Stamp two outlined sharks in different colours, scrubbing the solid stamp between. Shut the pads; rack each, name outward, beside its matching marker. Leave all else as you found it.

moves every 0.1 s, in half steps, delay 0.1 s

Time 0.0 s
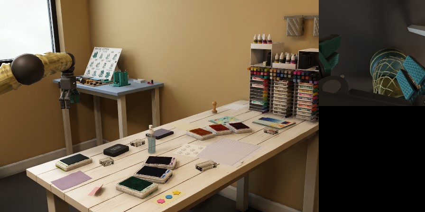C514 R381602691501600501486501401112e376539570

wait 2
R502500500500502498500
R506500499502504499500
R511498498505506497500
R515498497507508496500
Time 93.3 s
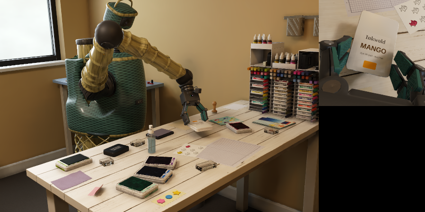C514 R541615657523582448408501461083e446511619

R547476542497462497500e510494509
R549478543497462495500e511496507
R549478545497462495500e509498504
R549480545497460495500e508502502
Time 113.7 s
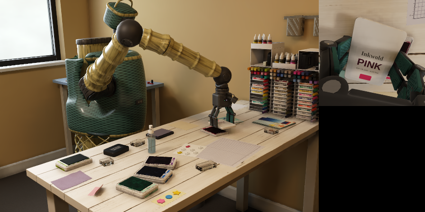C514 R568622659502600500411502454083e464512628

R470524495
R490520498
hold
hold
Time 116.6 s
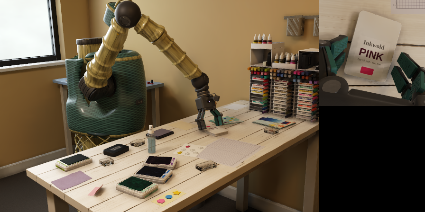C514 R557626662523590464414501448095e465489653

R495496511480500489500e522474563
R496496507485500492500e515484541
R498498501e507494520
hold
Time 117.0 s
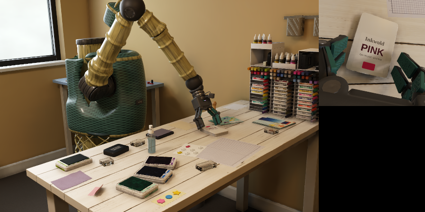C514 R556625664529583452415500448095e468485663

hold
hold
R499504504498500500500
R499508506
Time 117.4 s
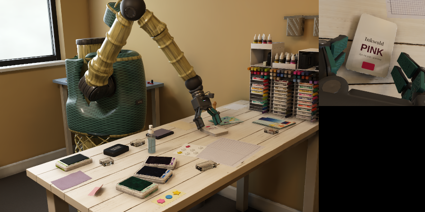C514 R556626664529583452415500448095e469485663

R499508504
R500504500
R500502500
R500500500500500500477
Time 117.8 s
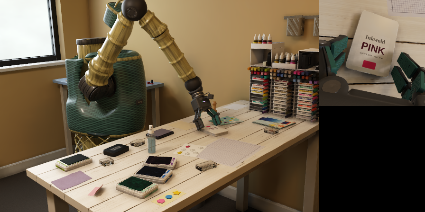C514 R556627665530582451415500448095e470485664

hold
R500500500
hold
R502496500
R501472502
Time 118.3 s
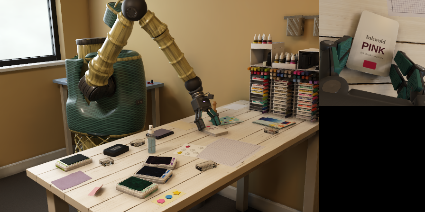C514 R556627665529582451415500448083e470485664

R503446505e463476501
R511438513500490500500
R521452522500478500500
R532466530500470500500
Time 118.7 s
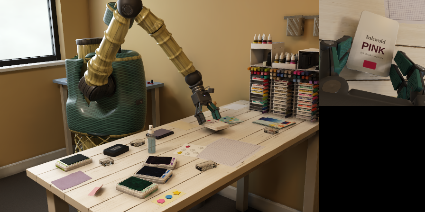C514 R557618666531582452416500446083e464482664

R536472538502466500500
R538476540502464500500e489504479
R540476539502462500500
R540476539502462500500
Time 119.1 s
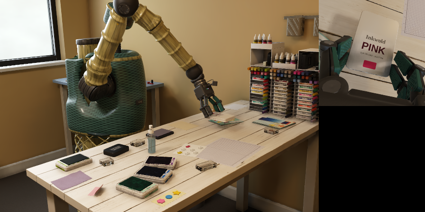C514 R565611675542583463434499425083e460481661

R538476540502462500500
R537478542502462500500e498514475
R540478541502464500500e501518471
R540478541502464500500e501520469
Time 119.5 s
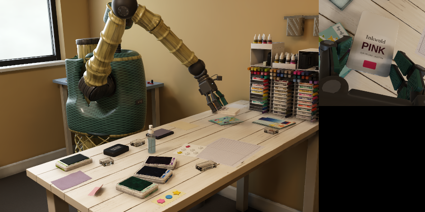C514 R572606682548584475455499411083e460483657

R538478538500462500500e504524468
R538478540500462498500e504528466
R538480540502464499500
R538480538503464495500
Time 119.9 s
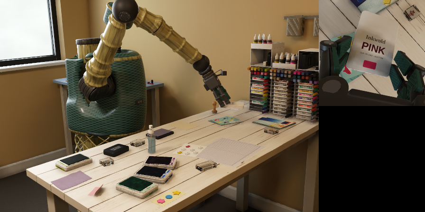C514 R581602691553584489481499402083e461488651

R538482540504464491500
R538484540505464489500
R538484540505464489500e513548454
R536484540505464489500e516554450
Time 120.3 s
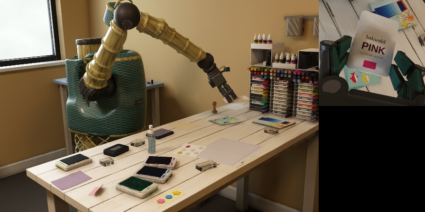C514 R590597701558581508511502401083e464498641

R536486540505466489500e520560453
R538486540505466489500
R536488540505464489500
R536488540505464489500
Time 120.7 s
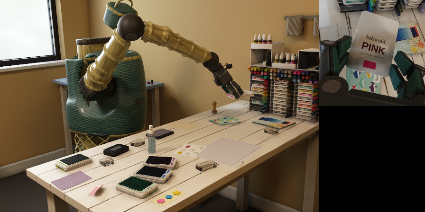C514 R596595708559577523533503406083e468508634

R536490538505464489500
R534490537505464489500
R531490534505466487500
R527492531505472489500e532582477
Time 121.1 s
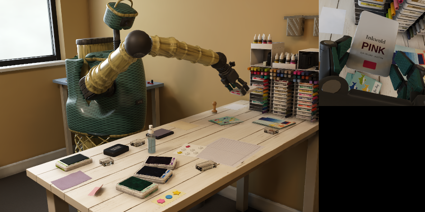C514 R604592716556572541557502418083e475526626

R528494529504480493500e533564492
R535496535501488496500e540534514
R541496543e542510529
R539496542e543500535
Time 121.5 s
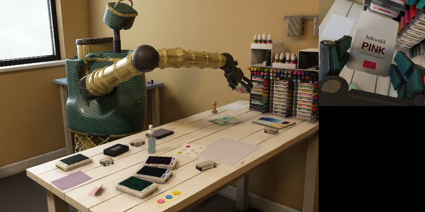C514 R612591724552568551570500429083e485539626

R533500533
R519500517
hold
hold
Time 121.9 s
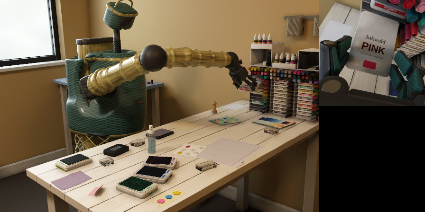C514 R617591730552568551570500429083e490539630

R498498500
R501498502
R510498511500502498500
R516498518
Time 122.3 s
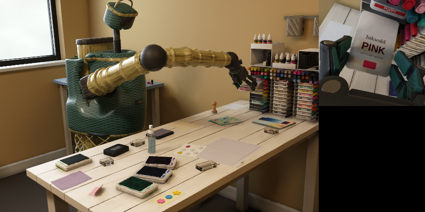C514 R617591730553568551570499428083e490539631

R516500520
R511500513
R507502506
R503502503498500501500
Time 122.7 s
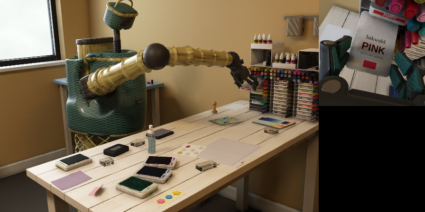C514 R620591734554568550569499428083e493538634

R503492503489500510500
R505480505484500517500
R506478508484500517500e523470543
R506484508486500513500e519480533
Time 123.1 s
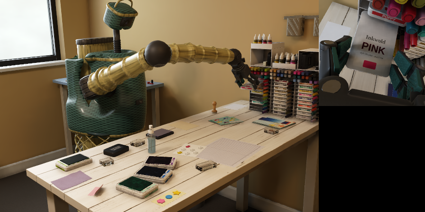C514 R621589734549574546569499428083e495534638

R503492503
hold
hold
R506496508498502501500
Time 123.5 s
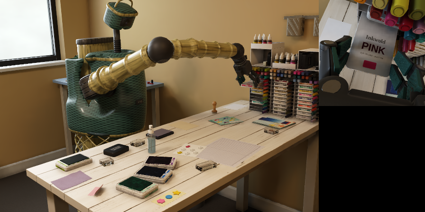C514 R622587735544579541569499428083e498532643

R513494515495502505500
R514494518495500505500
R513496514497500503510
R509498506500500502507
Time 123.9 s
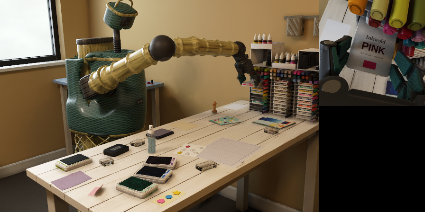C514 R624586738542582539569499428084e501530648

hold
hold
R497500497
R483500484
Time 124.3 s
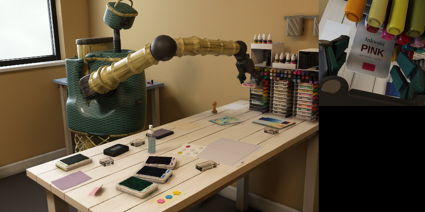C514 R625586738542582539569499428091e501530649

R466500469e469496466
R450502453500500498500e453498447
R446508450503500497500e447504438
R463514464511500490500
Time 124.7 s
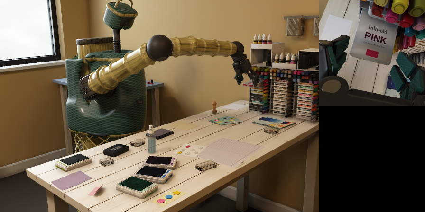C514 R619586732543582539569499427091e495529642

R483520484519498482500
R497526495522498479500
R500522498521500480500
R500516500516500485500
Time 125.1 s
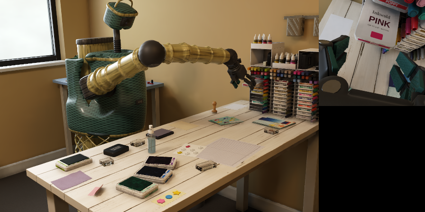C514 R614590727551571548569499428091e487536630

R500512500511500488500
hold
hold
hold
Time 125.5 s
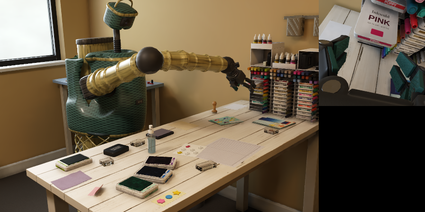C514 R614593727557562553569499428091e485541625

R500500502500500500460
R500500500500500500460
R500500500500500500460
hold
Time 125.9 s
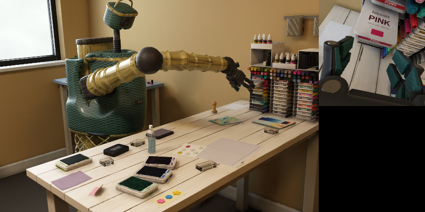C514 R614593727557562554569499428053e485541625

hold
hold
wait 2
R510500511500498500500
R518498519
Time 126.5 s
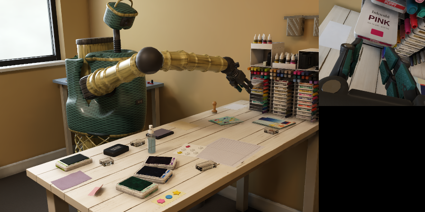C514 R615593728557562554569499428046e486542626

R523496524e523510516
R523492524e524508518
R527494525e525502523
R531496526
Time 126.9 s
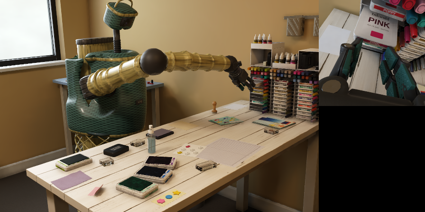C514 R619592732556562554570499428046e490543628

R536498529
R538500530
R537500527
R531498524
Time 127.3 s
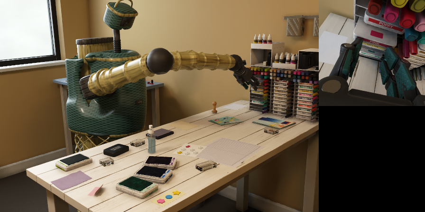C514 R627592738556563554570499428046e497543635

R524498518
R517500514
R510500509
hold
